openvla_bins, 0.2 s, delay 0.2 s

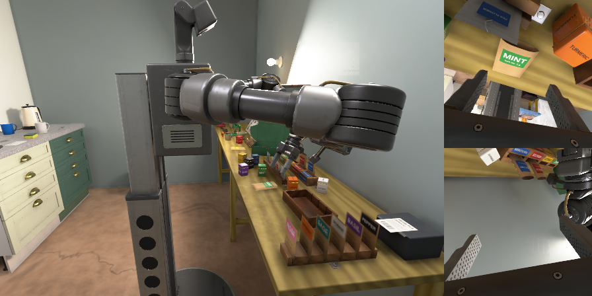R 407 -8 856, 37 16 91, -82 -40 40, 110. L 263 95 1062, -49 87 6, 32 25 -91, 83. Base. Camera 483, -1 -96 -28

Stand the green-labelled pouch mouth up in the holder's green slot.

128 128 128 128 128 128 255 126 132 129 129 132 130 192 128 128 128
